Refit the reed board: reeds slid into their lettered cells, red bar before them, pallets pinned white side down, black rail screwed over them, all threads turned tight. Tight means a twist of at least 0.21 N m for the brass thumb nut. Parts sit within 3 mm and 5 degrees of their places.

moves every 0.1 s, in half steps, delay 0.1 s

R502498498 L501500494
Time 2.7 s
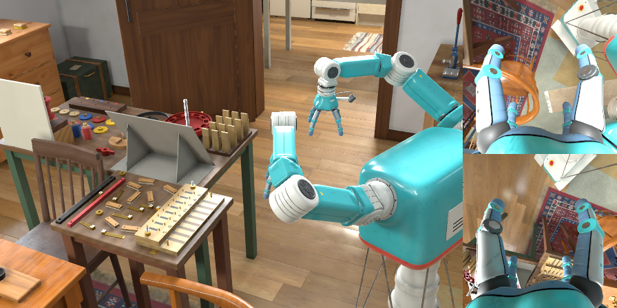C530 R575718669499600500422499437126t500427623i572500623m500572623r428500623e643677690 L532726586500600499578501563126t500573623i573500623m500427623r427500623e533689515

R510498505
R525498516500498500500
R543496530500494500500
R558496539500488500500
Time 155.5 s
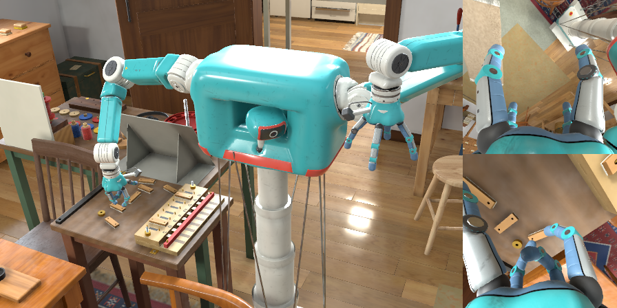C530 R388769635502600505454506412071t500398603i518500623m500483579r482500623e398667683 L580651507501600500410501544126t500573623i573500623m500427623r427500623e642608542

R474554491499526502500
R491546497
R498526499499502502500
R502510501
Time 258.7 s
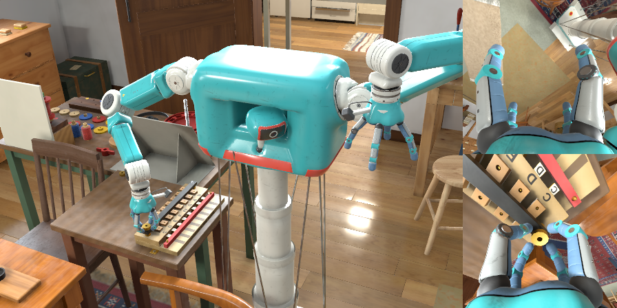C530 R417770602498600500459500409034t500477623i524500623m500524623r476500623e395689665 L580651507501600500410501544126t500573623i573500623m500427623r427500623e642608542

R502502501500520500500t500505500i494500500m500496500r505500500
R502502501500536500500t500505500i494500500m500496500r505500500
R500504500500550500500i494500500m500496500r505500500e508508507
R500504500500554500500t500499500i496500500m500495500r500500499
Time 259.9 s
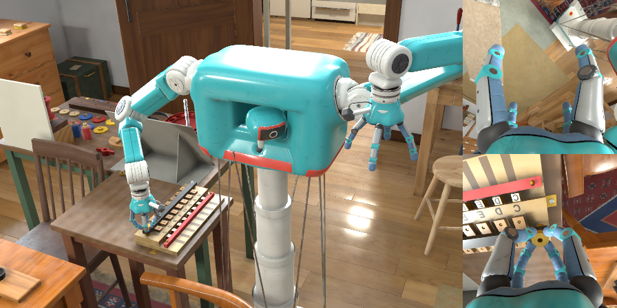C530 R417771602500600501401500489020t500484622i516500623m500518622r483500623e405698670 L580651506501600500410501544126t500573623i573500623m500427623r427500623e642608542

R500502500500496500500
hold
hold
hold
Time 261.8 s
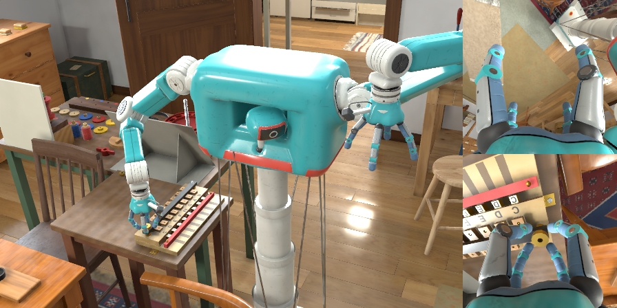C530 R417771602500600501400500492037t500475623i526500624m500525623r475500623e406699671 L580651507501600500410501544126t500573623i573500623m500427623r427500623e642608542

Re451454476
Re449448469
Re454450467
Re457452466
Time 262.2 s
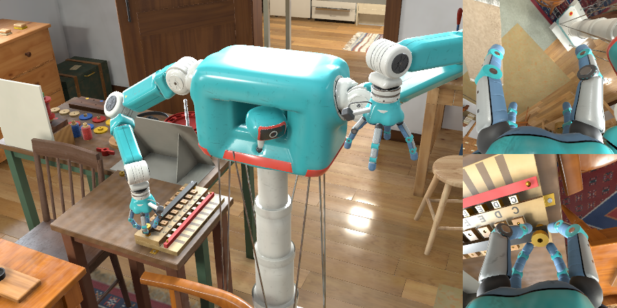C530 R417771602500600501400500492037t500475623i526500624m500525623r475500623e398692666 L580651507501600500410501544126t500573623i573500623m500427623r427500623e642608542

Re461454465
Re467456463
R500502500e471458462
Re473460463
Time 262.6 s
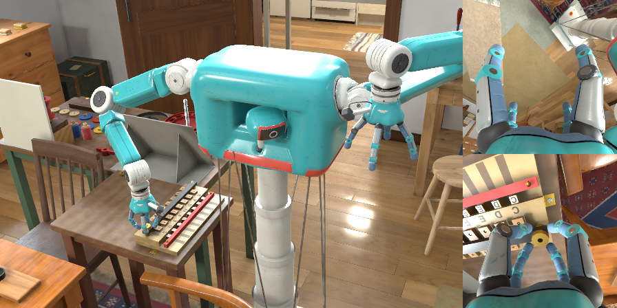C530 R417771602500600501400500492037t500475623i526500624m500525623r475500623e390682658 L580651507501600500410501544126t500573623i573500623m500427623r427500623e642608542

Re475462462
Re479464463
Re481464464
Re484468462
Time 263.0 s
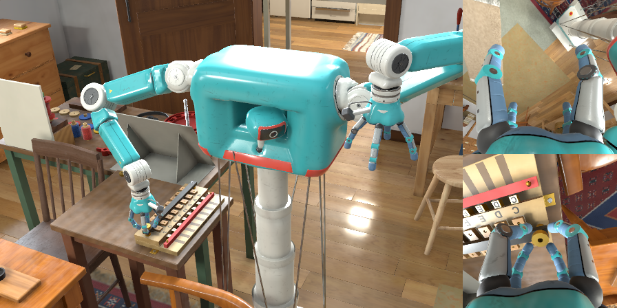C530 R417771602500600501400500492037t500475623i526500624m500525623r475500623e385675650 L580651507501600500410501544126t500573623i573500623m500427623r427500623e642608542

Re486470463
R499502502
Re497488490
hold
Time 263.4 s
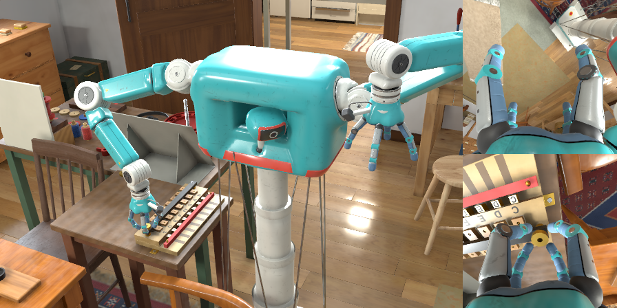C530 R417771602500600501400500492037t500475623i526500624m500525623r475500623e382670643 L580651506501600500410501544126t500573623i573500623m500427623r427500623e642608542

hold
hold
R500478500
R499454502
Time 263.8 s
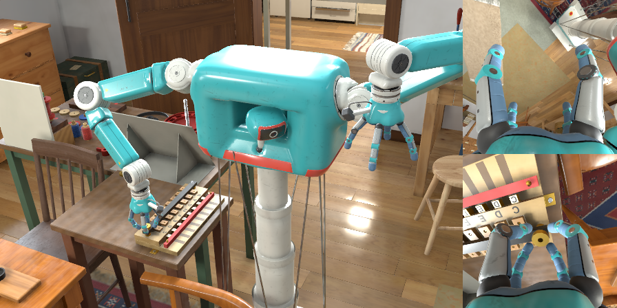C530 R417770603500600501400500492037t500475623i526500624m500525623r475500623e382670642 L580651507501600500410501544126t500573623i573500623m500427623r427500623e642608542

R496436511
R489430526
R477450551500502500500
R468478578500504500500
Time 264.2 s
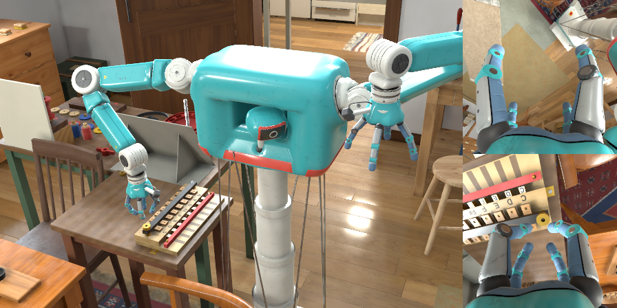C530 R415756606500600501400500492037t500475623i526500624m500525623r475500623e381659648 L580651506501600500410501544126t500573623i573500623m500427623r427500623e642608542

R460494600500508500500
R457500610500512500500
R454502613500514500500
R454502613500516500500
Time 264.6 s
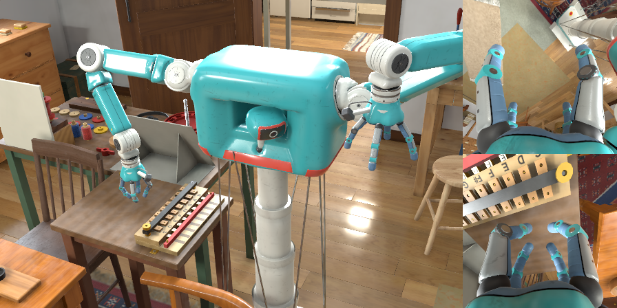C530 R406754628500600501400500500037t500475623i526500624m500525623r475500623e385644661 L580651507501600500410501544126t500573623i573500623m500427623r427500623e642608542

R453502615500516500500
R453504615500516500500
R454504613500516500500
R455502609500516500500
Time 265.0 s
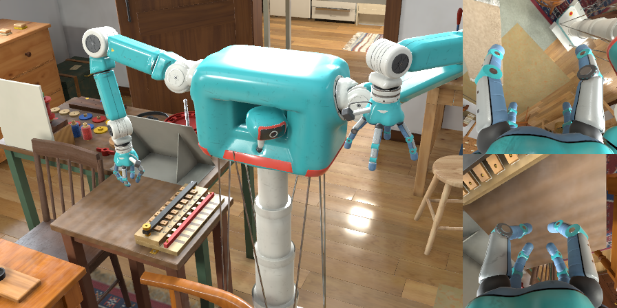C530 R397754650500600501400500510037t500475623i526500624m500525623r475500623e390633668 L580651507501600500410501544126t500573623i573500623m500427623r427500623e642608542

R466502583500512500500
R478502556500508500500
R485502543499506502500
R483504541499506502500
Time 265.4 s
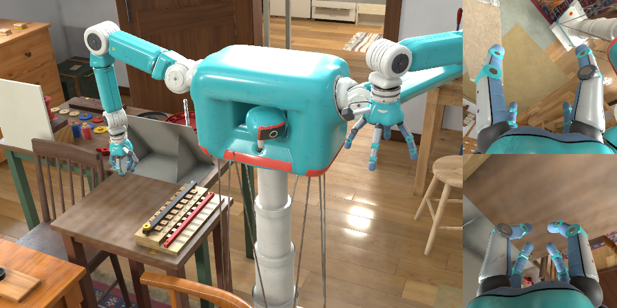C530 R389754669501600501402501520037t500475623i526500624m500525623r475500623e392630669 L580651507501600500410501544126t500573623i573500623m500427623r427500623e642608542

R483504543499506502500
R481504555500508500500e507500515
R477504566499508502500e505504510
R473504582500510500500
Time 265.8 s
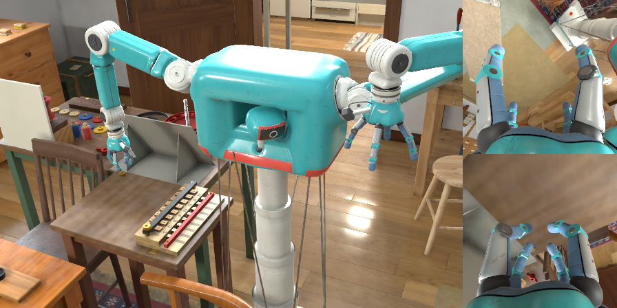C530 R385754677501600501403500524037t500475623i526500624m500525623r475500623e393630670 L580651507501600500410501544126t500573623i573500623m500427623r427500623e642608542

R465504598500512500500
R459506609502516501500e482538490
R457510608501516503500e484554497
R461512605500516500500e491562507
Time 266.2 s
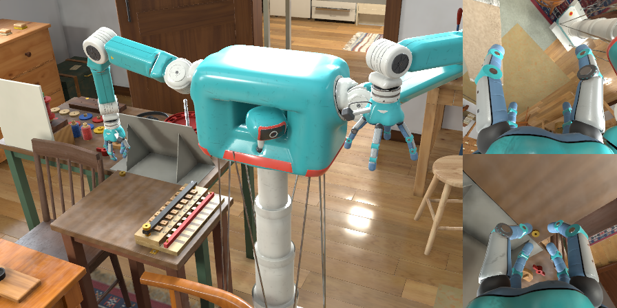C530 R377754699500600500406500534037t500475623i526500624m500525623r475500623e390636669 L580651507501600500410501544126t500573623i573500623m500427623r427500623e642608542

R470532578500512500500e495574513
R484564550500510500500e502582518
R493590527499508502500
R498596512
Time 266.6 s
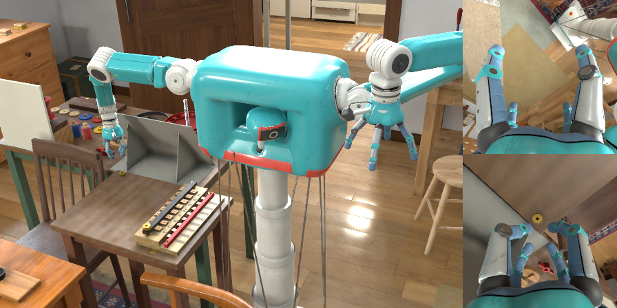C530 R371764714501600499409501542037t500475623i526500624m500525623r475500623e389654671 L580651507501600500410501544126t500573623i573500623m500427623r427500623e642609542

R499586502502502501500
R500564500
R499536502
R500514500
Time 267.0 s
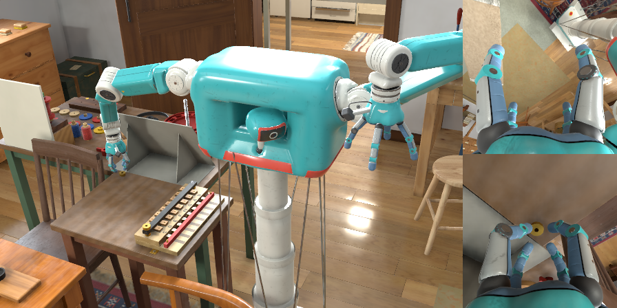C530 R371780714500600500410500543037t500475623i526500624m500525623r475500623e392672672 L580651507501600500410501544126t500573623i573500623m500427623r427500623e641609542

hold
R498502499
hold
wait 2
R505516504i497500499m500499500r501500500
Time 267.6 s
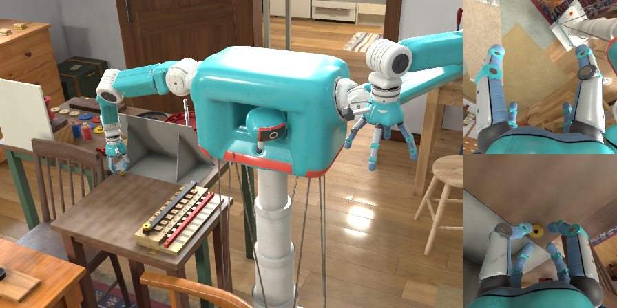C530 R371780714500600500410500543037t500475623i526500624m500525623r475500623e392674672 L580651507501600500410501544126t500573623i573500623m500427623r427500623e641609542

R509530505i499500499
R507534505500502500500
R503530503
hold
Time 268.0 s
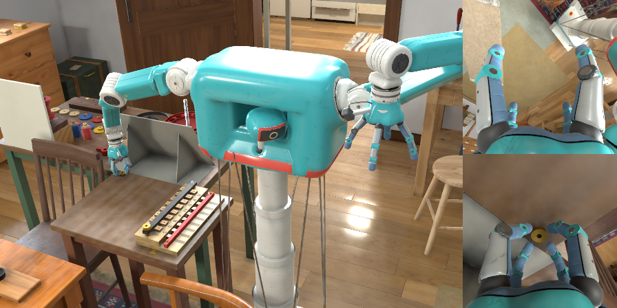C530 R372785715500600500410500544036t500475623i524500623m500524623r476500623e394678673 L580651507501600500410501544126t500573623i573500623m500427623r427500623e641609542

R499508502
hold
Rm500501500
Rt500503500i497500500m500497500r504500500
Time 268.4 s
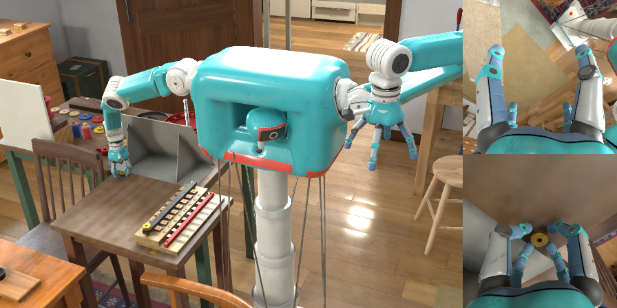C530 R372787715500600500410500544036t500475623i525500623m500524623r476500623e395681673 L580651507501600500410501544126t500573623i573500623m500427623r427500623e641609542

R500502500t500504500i496500500m500496500r505500500
hold
Rt500504500i496500500m500496500r505500500
Rt500504500i496500500m500496500r505500500
